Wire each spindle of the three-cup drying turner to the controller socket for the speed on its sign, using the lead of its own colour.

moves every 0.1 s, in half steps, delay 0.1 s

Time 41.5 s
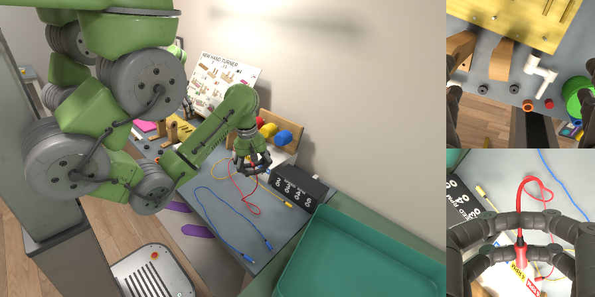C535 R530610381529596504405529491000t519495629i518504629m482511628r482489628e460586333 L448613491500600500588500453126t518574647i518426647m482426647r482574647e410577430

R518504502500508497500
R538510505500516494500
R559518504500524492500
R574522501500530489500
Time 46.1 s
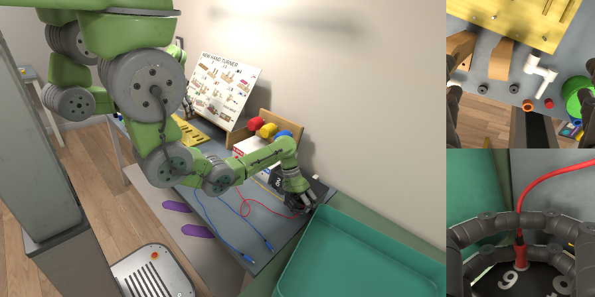C535 R581653378538583458446556563000t519495629i518504629m482510628r482489628e495597359 L448613491500600500588500453126t518574647i518426647m482426647r482574647e410577430

hold
hold
Rr500529478
Rt500516487i500475479m500474481r500526481
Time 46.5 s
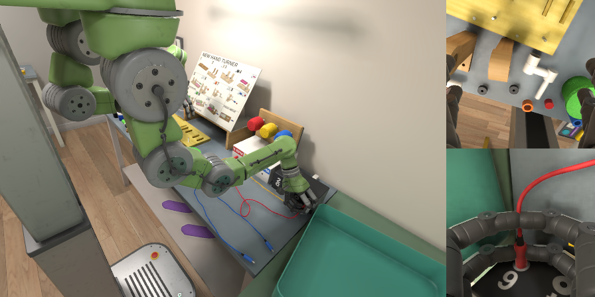C535 R581653377537583458446556563000t519495629i518504629m482511628r482489628e495597359 L448613491500600500588500453126t518574647i518426647m482426647r482574647e410577430

Rt500505495i500488491m500486492r500515492
Rt500493501i500506500m500501500r500500499
R497500497t500489502i500513502m500506502r500494502
Rt499488502i500515502m500507502r500494501
Rm500506502r500495502
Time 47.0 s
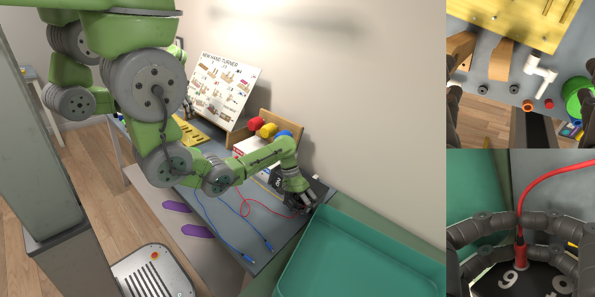C535 R581653378537583458446556563005t519489630i518509629m482513629r482487629e495597359 L448613491500600500588500453126t518574647i518426647m482426647r482574647e410577430

Rt500498501i500503501m500502501r500498501
Rt500501500
R492488500i500499500r500501500
R480470503
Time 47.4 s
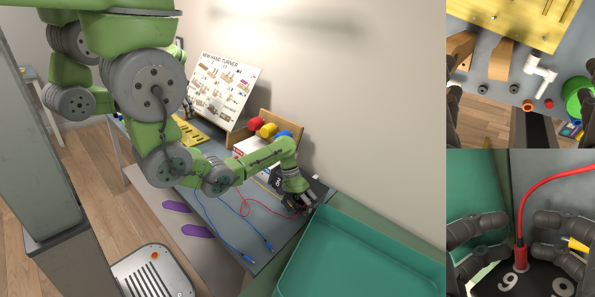C535 R581654377537583458446556563020t518482631i518518631m482518631r482482631e495597359 L448613491500600500588500453126t518574647i518426647m482426647r482574647e410577430

R476464504504506501500
R479470504510518507500i500499500
R482480504514526512500
R484484504515530513500
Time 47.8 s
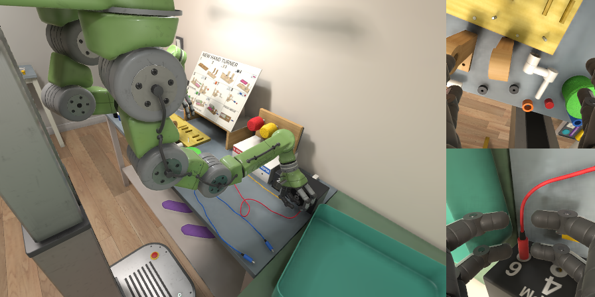C535 R577647378533585459449553568019t518483631i518517631m482517631r482483631e494596358 L448613491500600500588500453126t518574647i518426647m482426647r482574647e410577430

R486488503517530512500
R486486503518530510500
R483488503518532507500
R483488503518532507500
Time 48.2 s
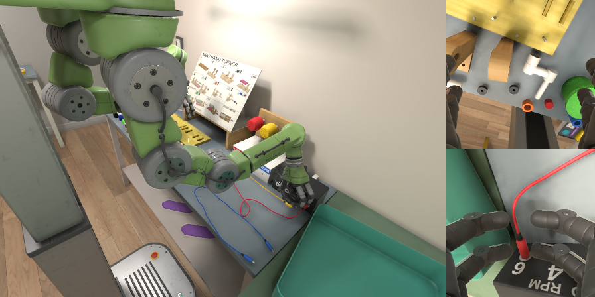C535 R573645379517592464462540584018t518483631i518517631m482517631r482483631e498593359 L449613491500600500588500453126t518574647i518426647m482426647r482574647e410577430

R484488504520530506500
R487490504520530506500
R487494504520530506500
R489494505520530503500
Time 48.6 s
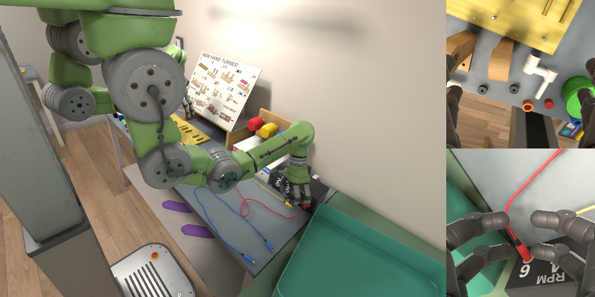C535 R570643381506597475482526595018t518483631i518517631m482517631r482483631e500592357 L448613491500600500588500453126t518574647i518426647m482426647r482574647e410577430

R487494507521530502500t500498500i500502500m500502500r500498500
R489494505520530500500
R487496504520530500500t500496500i500505500m500504500r500495500
R489496505521530499500
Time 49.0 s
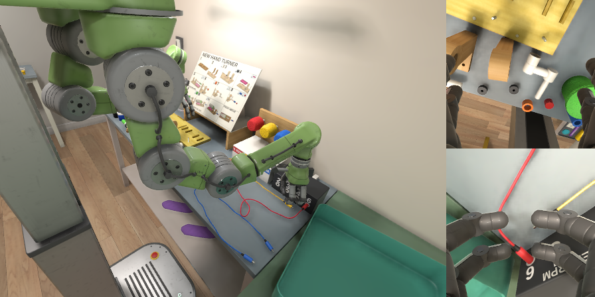C535 R567642383500599489504510599021t518481631i518518631m482519631r482482631e499594355 L448613491500600500588500453126t518574647i518426647m482426647r482574647e410577430

R490498507521530496500t500496500i500504500m500504500r500496500
R489500508520530495500t500496500i500504500m500504500r500496500
R489502508520530495500i500504500m500504500r500496500
R490506510520528495500t500496500i500504500m500504500r500496500
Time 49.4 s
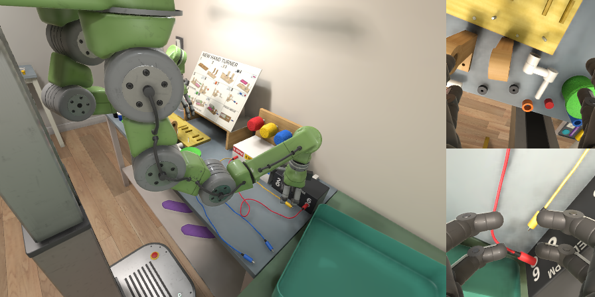C535 R565642385502600505527495596030t518477631i518523631m482523631r482477631e496598351 L448613491500600500588500453126t518574647i518426647m482426647r482574647e410577430

R491510508518528493500i500503500r500497500
R494512508517530492500t500495500i500505500m500505500r500495500
R496512507517530489500t500497500i500503500r500497500
R498512507517530489500t500495501i500505501m500505501r500495501
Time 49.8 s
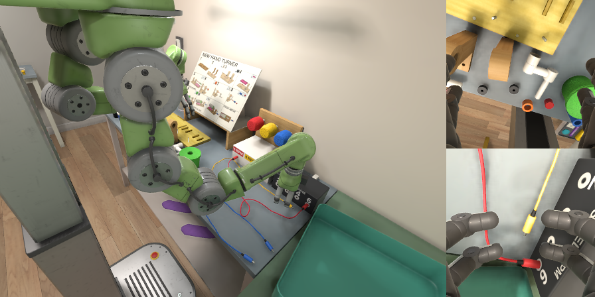C535 R564644388509598517547480586039t518472631i518527631m482527631r482473631e489603347 L448613491500600500588500453126t518574647i518426647m482426647r482574647e410577430

R498514507517530489500t500497500i500503499m500503499r500497499
R498512507516530487500t500496503i500506504m500505504r500494504
R497512506513526487500
R499508504510518490500
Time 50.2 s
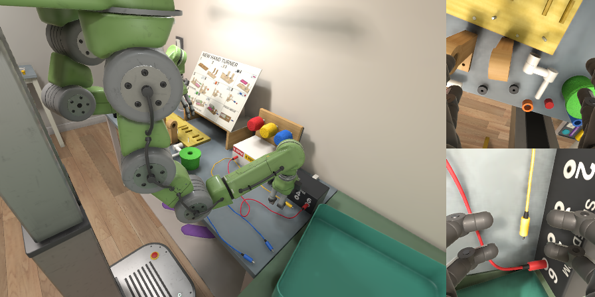C535 R564647390523594525562466570049t518467632i518532632m482533632r482468632e481607344 L448613491500600500588500453126t518574647i518426647m482426647r482574647e410577430

R499504501507510493500m500501501
R499500501
R499500499500502500500
R499500499t500499501
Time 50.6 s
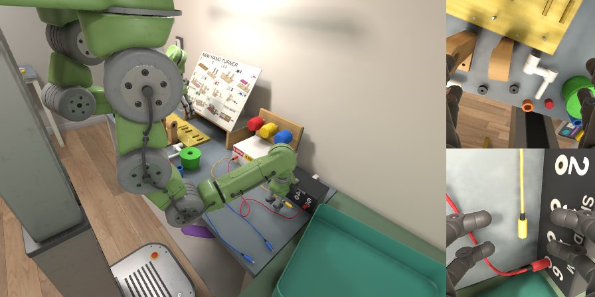C535 R564648390530591528566459563054t518466634i518536635m482535635r482464635e477608342 L448613491500600500588500453126t518574647i518426647m482426647r482574647e410577430

R499498499500500500500
hold
hold
R496498499
hold
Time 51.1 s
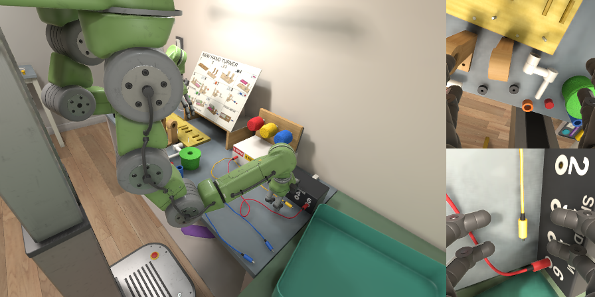C535 R564648390530591528567459562055t518465635i518536635m482535635r482464635e477608342 L448613491500600500588500453126t518574647i518426647m482426647r482574647e410577430

R499498499
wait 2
R501508499500502500500t500498502i500501502m500501502r500499502
R503516497t500497504i500502504m500503504r500498504
R501520496500502500500i500502504r500498504
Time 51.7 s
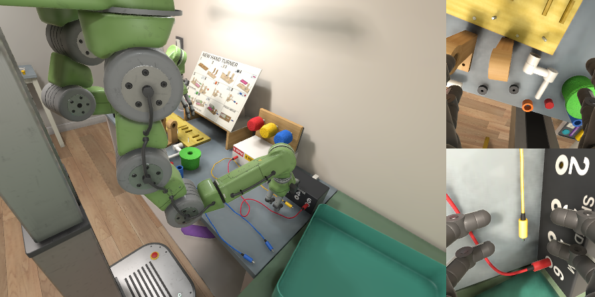C535 R564648390530591527567459562056t518464636i518536636m482536636r482464636e477608342 L448613491500600500588500453126t518574647i518426647m482426647r482574647e410577430

R500520497
R500516500499500501500t500498503i500502503m500502503r500498503
R499508499496500504500
R496500496493500507500t500495506i500504506m500504506r500496506
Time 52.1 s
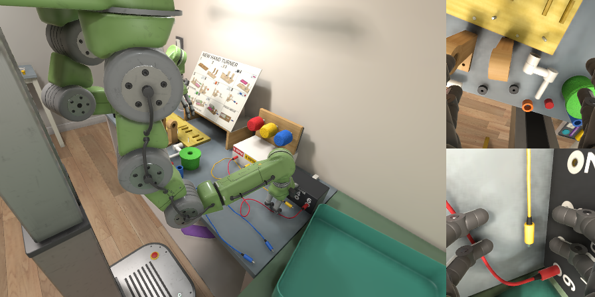C535 R565653390529592527568460562062t518462640i518539640m482539640r482461640e477609342 L448613491500600500588500453126t518574647i518426647m482426647r482574647e410577430

R493498496493500510500t500498502i500502502m500502503r500498502
R493498496490500513500t500496504i500505504m500506505r500495504
R494500494489500511500t500499502i500501502m500501502r500499502
R496500496489500511500t500494502i500505502m500505502r500494502
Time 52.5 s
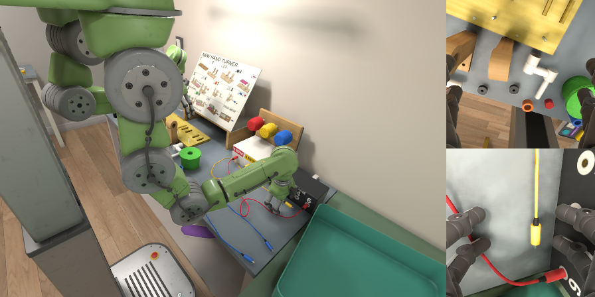C535 R563653389523595521571469564070t518457645i518543645m482544645r482457645e480608344 L448613491500600500588500453126t518574647i518426647m482426647r482574647e410577430

R494502494490500513500t500498501i500501501m500501500r500498501
R494504494490500513500t500493500i500506500m500506500r500492500
R494504494489500511500t500498500i500502500m500502500r500495500
R494504497490500510500t500493500i500507500m500507500r500488500
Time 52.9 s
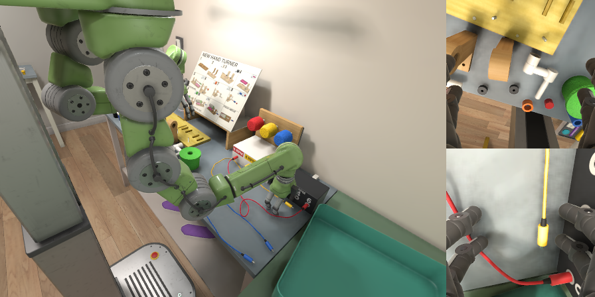C535 R562654388514598513573480566079t518452647i518547647m482548647r482454647e485606347 L448613491500600500588500453126t518574647i518426647m482426647r482574647e410577430

R494504497491500511500t500499500i500502500m500502500r500493500
R494506494491500511500t500494500i500507500m500506500r500488499
R494506494490502510500t500499500i500502500m500501500r500493499
R494504494491502508500t500494500i500506500m500506500r500489499
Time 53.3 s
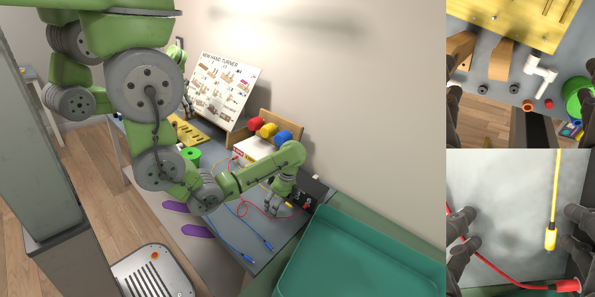C535 R561655387506600506574491567089t518447647i518552647m482553647r482446647e489604349 L448613491500600500588500453126t518574647i518426647m482426647r482574647e410577430

R496502496494500508500t500499500i500501500m500502500r500495500
R496502496t500494500i500506500m500507500r500491499
R497502497497500503500i500505500
R497500497
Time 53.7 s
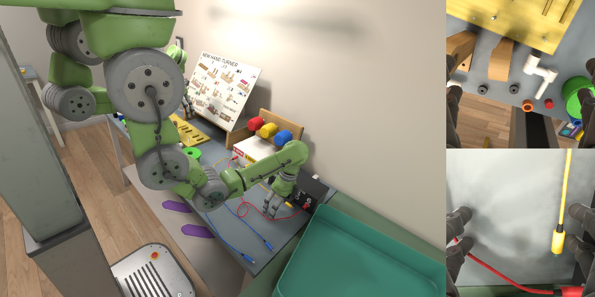C535 R560656386501600501574499567098t518443647i518557647m482558647r482437646e492603351 L448613491500600500588500453126t518574647i518426647m482426647r482574647e410577430

Rr500498500
hold
Rt501502500i500498500m500498500r500503501
Rm500497500r500506501
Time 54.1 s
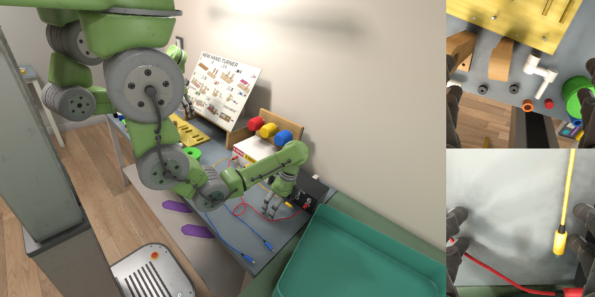C535 R560656386500600500574500567106t518439647i518561647m482561647r482433646e492603351 L448613491500600500588500453126t518574647i518426647m482426647r482574647e410577430

Rt500502500
Rr500505500
Rt500505501i500491501m500491501r500508501
Rt500514501i500477501m500477501r500521502
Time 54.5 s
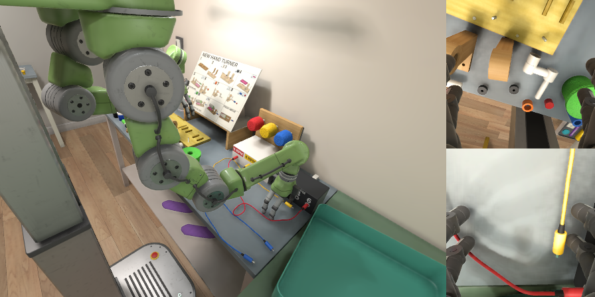C535 R560656386500600500574500567102t518441647i518559647m482559647r482440647e492603351 L448613491500600500588500453126t518574647i518426647m482426647r482574647e410577430

R497500500t500523500i500465498m500465498r500533500
Rt500526497i500462494m500463494r500538495
Rt500491499i500515499m500515499r500491498
R499502499r500476499
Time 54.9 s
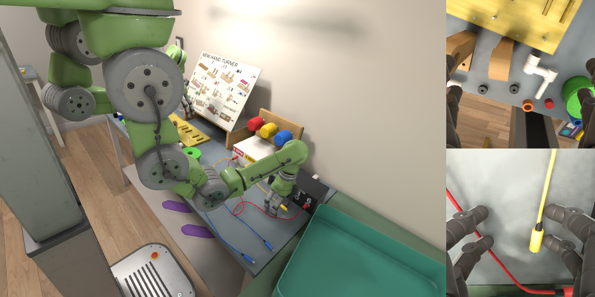C535 R560656386500600499574500567045t518465647i518526645m482526646r482469647e492603351 L448613491500600500588500453126t518574647i518426647m482426647r482574647e410577430

Rt500484500i500524501m500524501r500475500
R496502499500502500500i500512499m500512499r500487498
R496500499t500502500i500502500m500502500r500498500
R497500497500502500500t500507500i500493500m500493500r500508501
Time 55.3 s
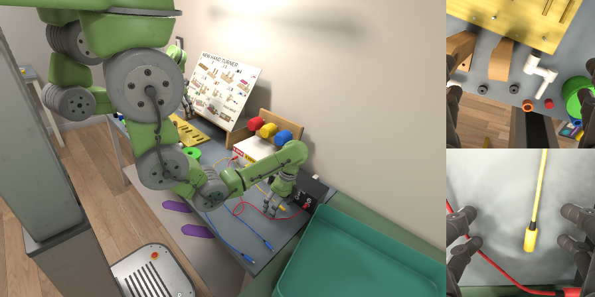C535 R560656386500600500575500567085t518449647i518549647m482550647r482447646e492603351 L448613491500600500588500453126t518574647i518426647m482426647r482574647e410577430

R499500499t500513499i500481499m500481499r500519500
R497500500500502500500t500524497i500464494m500465494r500536495
Rt500527495i500462490m500462490r500540491
R499500499500502500500t500523494i500470487m500469489r500533490
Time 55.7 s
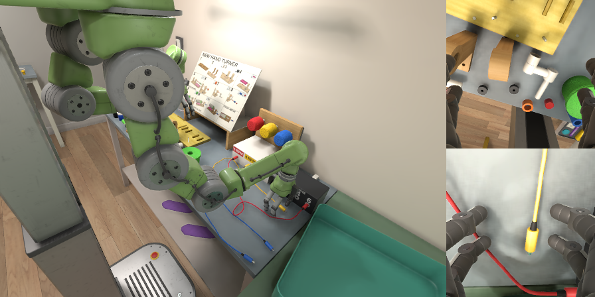C535 R560656386500600500575500566052t518464646i518531645m482532645r482465646e492603351 L448613491500600500588500453126t518574647i518426647m482426647r482574647e410577430

R499502499t500486498i500522499m500521499r500480498
R496504499500502500500t500486496i500515493m500514492r500488491
R496506499500504500500t500498490m500512491r500489489
R499508499t500503490i500505493m500505492r500495492
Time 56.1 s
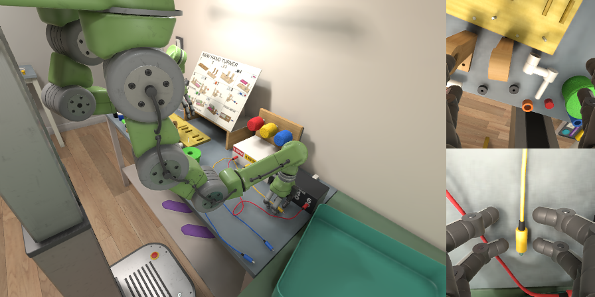C535 R559657386500600500576500565040t518468641i518524638m482524638r482475639e491603351 L448613491500600500588500453126t518574647i518426647m482426647r482574647e410577430

R499508499500502500500t500499492i500509498m500509498r500491498
R497506500501504499500t500494500i500511503m500510503r500490504
R497506500501504499500t500492505i500504500m500504500r500496500
R499506499500502500500t500497501i500501499
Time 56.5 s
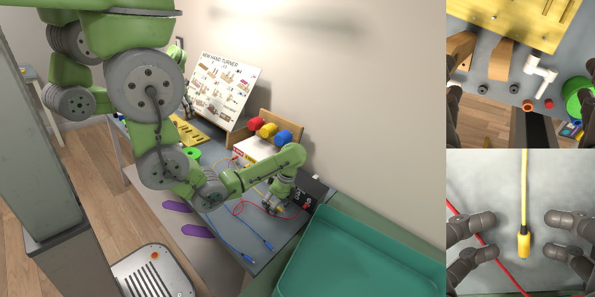C535 R559659386500600500578500562045t518470631i518531632m482531631r482468631e491604351 L448613491500600500588500453126t518574647i518426647m482426647r482574647e410577430

R499506499500504500500t500502499i500496499m500496499r500504499
R499506499500504500500t500513493i500483493m500482493r500518493
R500502500500504500500t500521491i500472486m500472486r500529486
R500500500500504500500t500525486i500467479m500467479r500533479
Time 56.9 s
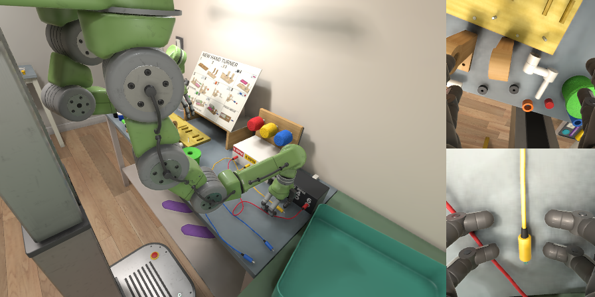C535 R559660386500600500580500560040t518471631i518527630m482527630r482473630e491604351 L448613491500600500588500453126t518574647i518426647m482426647r482574647e410577430

R499498499500504500500t500497503i500508506m500508506r500492506
R499498499500504500500i500518512
R499498499500504500500t500491507i500517511m500515510r500486510
R496506499500506500500t500498502i500506503m500511508r500495503
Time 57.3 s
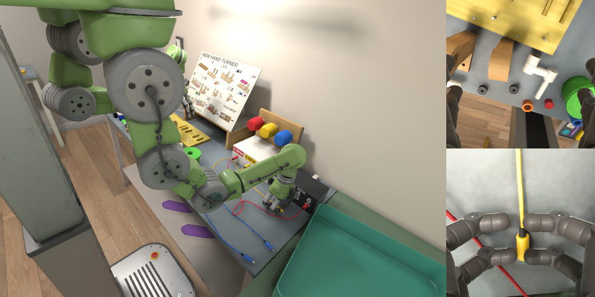C535 R560659386500600500581500558019t518481629i518515628m482514624r482484628e491604351 L448613491500600500588500453126t518574647i518426647m482426647r482574647e410577430

R500500500501506499500t500503500i500498501m500500502r500502501
R500498500500504500500t500503500m500496500
R499498499500504500500t500504499i500498499m500497498r500502499
R499498499500504500500t500506498i500495497m500494497r500505497
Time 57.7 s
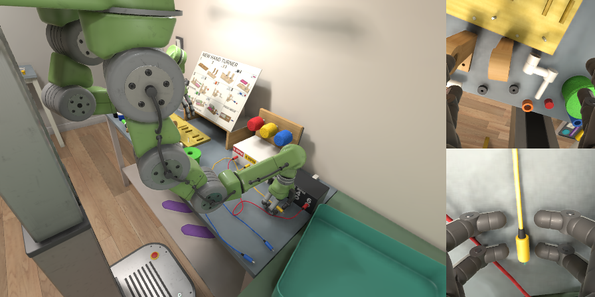C535 R559660386500600500584500555023t518481630i518519631m482521631r482480631e491604351 L449613491500600500588500453126t518574647i518426647m482426647r482574647e410577430

Rt500507497i500491495m500491495r500509495
Rt500498501i500501501m500500501r500499501
hold
Rr500495503
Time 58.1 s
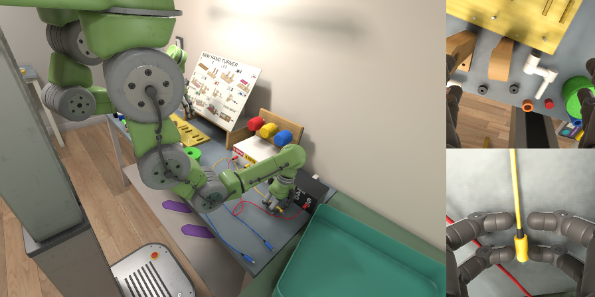C535 R559660386500600500585500553011t518486629i518514628m482514628r482486628e491604351 L448613491500600500588500453126t518574647i518426647m482426647r482574647e410577430

hold
hold
hold
hold
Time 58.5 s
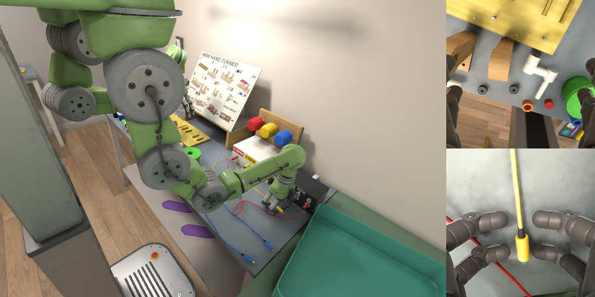C535 R559660386500600500585500553021t518482631i518518630m482518630r482481630e491604351 L448613491500600500588500453126t518574647i518426647m482426647r482574647e410577430

R496500504500496500500
R494500508500494500500
R496502507
R497504503503496500500
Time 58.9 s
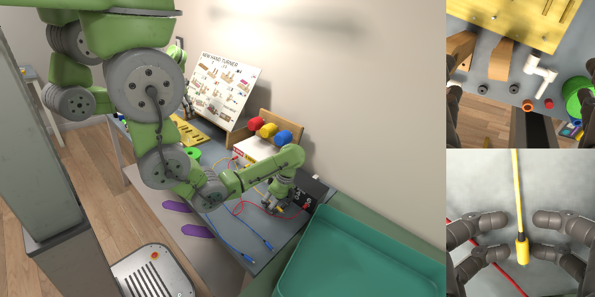C535 R559660387500600499583500555021t518482631i518519630m482518630r482481630e491604351 L448613491500600500588500453126t518574647i518426647m482426647r482574647e410577430

R499504501
R497504500500500500500
hold
R499504499t500503501i500498501m500498501r500502501
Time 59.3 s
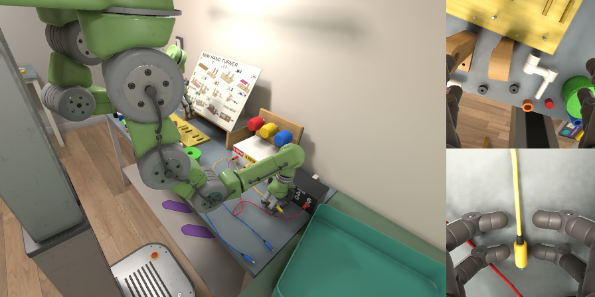C535 R559661388500600500582500557021t518482630i518518630m482518630r482481630e491604351 L448613491500600500588500453126t518574647i518426647m482426647r482574647e410577430

Rt500505501i500496501m500496501r500504501
Ri500495500m500495500
Rt500504500i500495500m500495500r500505500
Ri500495500m500495500r500505500
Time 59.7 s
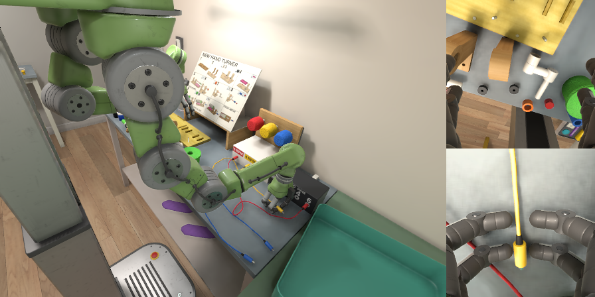C535 R559660388500600500583500556013t518486631i518515631m482515631r482484631e491604351 L448613491500600500588500453126t518574647i518426647m482426647r482574647e410577430

Rt500502500i500495500m500495500r500505500
Rt500503500i500495500m500501500r500499500
Rt500503500i500495500m500501500r500499500
Rt500504500i500495500
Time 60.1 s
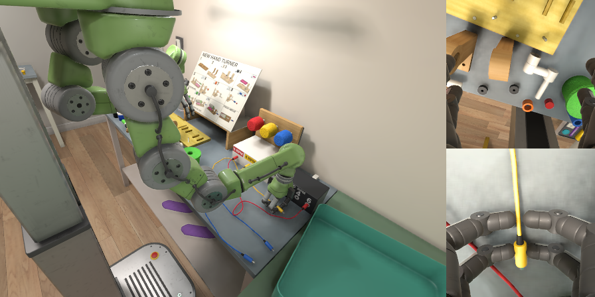C535 R559660388500600500583500556004t518489630i518509630m482512631r482487631e491604351 L448613491500600500588500453126t518574647i518426647m482426647r482574647e410577430

Ri500495500
Rt500504500i500495500
Rt500502500i500495500
Rt500507495i500488492m500488493r500512493
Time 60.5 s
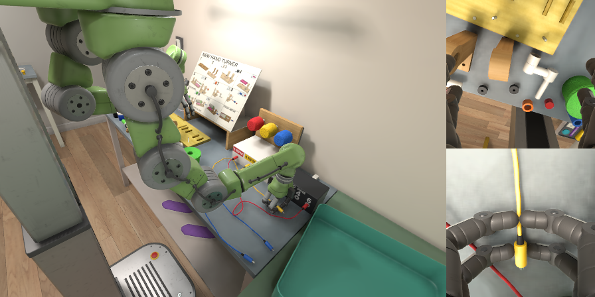C535 R559660388500600500583500556000t518491631i518507631m482513631r482486631e491604351 L448613491500600500588500453126t518574647i518426647m482426647r482574647e410577430

Rt500515488i500477482m500476484r500524484
R497504497t500521483i500470472m500470476r500530476
R497494497i500471474r500529477
R497484497m500472478r500529478
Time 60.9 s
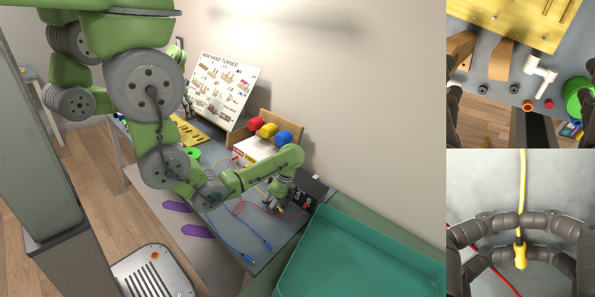C535 R559661388500600500583500556000t518493629i518505629m482510629r482488629e491604351 L448613491500600500588500453126t518574647i518426647m482426647r482574647e410577430

R499472499t500518486i500473476
R499468499
R499470499
R499476499
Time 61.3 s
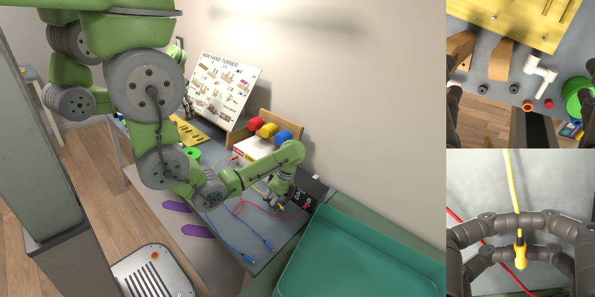C535 R559656388500600500583500556000t518495629i518504629m482510628r482489629e491603351 L448613491500600500588500453126t518574647i518426647m482426647r482574647e410577430

R500486500
hold
hold
hold
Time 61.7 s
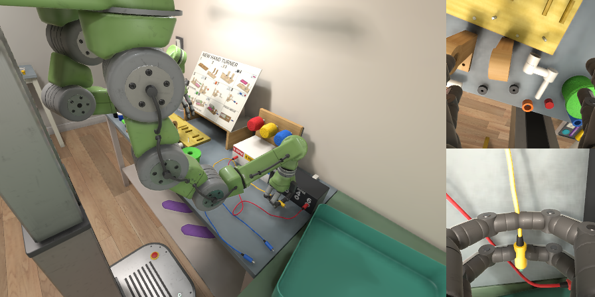C535 R559653388500600500583500556000t518495629i518504629m482510628r482489629e492603352 L448613491500600500588500453126t518574647i518426647m482426647r482574647e410577430

hold
R497496497499490501500
R496492496499480501500
R496488496497472503500
R497486494496466504500
